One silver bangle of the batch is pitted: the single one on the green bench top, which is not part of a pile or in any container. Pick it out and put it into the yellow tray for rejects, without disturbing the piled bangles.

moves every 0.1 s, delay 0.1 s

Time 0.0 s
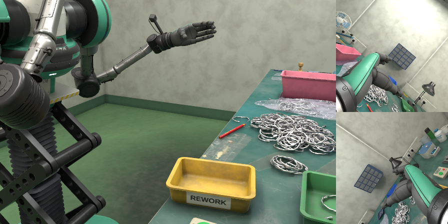C519 R496475431594499533533507406096t515488623i521606624m504606625r487607622l472604602e432536382 L527516532539495408414535462096t515512623i521394624m504394625r487393622l472396602e416570560

hold
Lm500502500
Li498500500m500519499r500511501l500502501
Li496500500m500544485r500542494l502524507
Li495500500m502555462r502563467l506554496
Lm502540456r503550448l507561468
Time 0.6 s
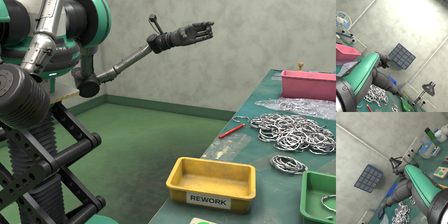C519 R496475431594499533533507406096t515488623i521606624m504606625r487607622l472604602e432536382 L527516532539495408415535462080t515512623i517394624m504439609r488438613l474424609e416570560

Li498500500l505538455
Ll501510466
Lm500501494l500499484
Li500501500m500500495r500500495
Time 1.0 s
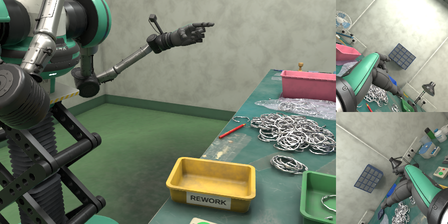C519 R496475431594499533533507406096t515488623i521606624m504606625r487607622l472604602e432536382 L527516532539495408415535462072t515512623i515395624m506457578r490460571l478461563e416570560

L504505500501499501500t500494501i500506501l501500497
L511513499502497504500t500489501i500511501
L518521498503494507500t500488501i500514498l500500499
L522526497505492510500t500489499i500514492
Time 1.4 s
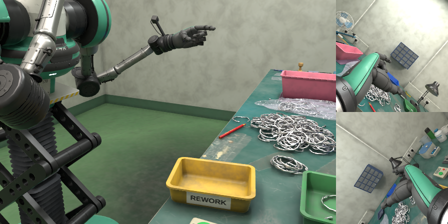C519 R496476431594499533533507406096t515488623i521606624m504606625r487607622l472604602e432536382 L532521532543500410414531459055t515502624i516407625m506457574r490460566l479461560e416569562

L522527497507491512500t500490493i500513484
L521525497507490512500t500488485i500511485e509501502
L519524497507489512500t501489484i501510491
L518523497507489513500t501490489i502511498
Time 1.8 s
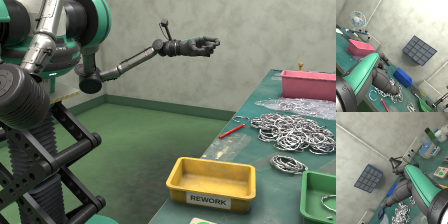C519 R496476431594499533533507406096t515488623i521606624m504606625r487607622l472604602e432536382 L542534531554517418416521449032t516487611i516424608m506457574r490460566l479461560e420569564

L517522497507489513500t501488495i501511500
L517522498507488513500t501490498i501505500
L517522498507488513500t501493500
L516522498507489512500t500498499i501505498m500500499r500499499l500500499
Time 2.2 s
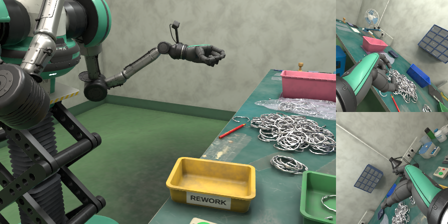C519 R496476431594499533533507406096t515488623i521606624m504606625r487607622l472604602e432536382 L550544530562536430423511438015t517475606i518433608m506457574r490460566l479461560e428574553

L516522497507490513500t499504500i500502500m501500500r500499500l501500500
L516523497507489513500t500499500m500500501
L516524497507489513500t501497500m500500501
L516526496507490513500t501496500
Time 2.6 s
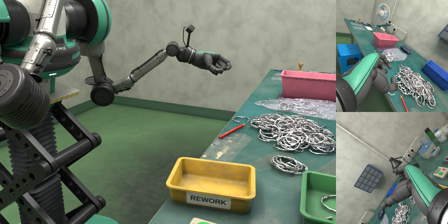C519 R496476431594499533533507406096t515488623i521606624m504606625r487607622l472604602e432536382 L557555529563555444432504427013t517474607i518435608m506457574r490459566l479461560e438576545

L516528496507490512500t500496498i500505498m500500499r500500499
L517531496507489512500t501490496i502511495m500500497r500500497l500500498e521499487
L516533495506490512500t500498500i500502500m500499500r500501500l499500500e520497494
L514533496506492510500t500502502i499496502m500500501r500500501l500500501e516497496
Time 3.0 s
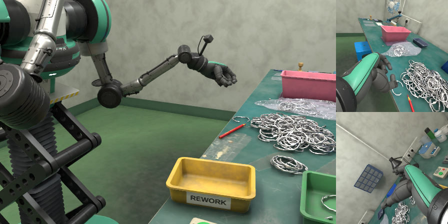C519 R496476431594499533533507406096t515488623i521606624m504606625r487607622l472604602e432536382 L564569527558570460443500418002t518466604i519442605m506457572r490460564l479461558e447576540

L510529497504495507500m500500502l500500501e510497500
L506523497e503498504
L503514499500499501500e499499503
L500506500e499500501
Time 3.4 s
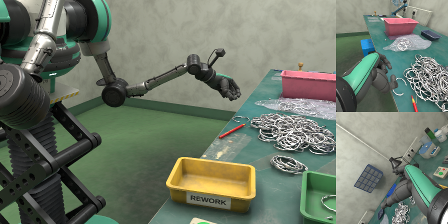C519 R496476431594499533533507406096t515488623i521606624m504606625r487607622l472604602e432536382 L567580526556576465447500415010t518471607i518436608m506457574r490460566l479461560e449575541

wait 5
L500499500
hold
hold
L501500500501500500500
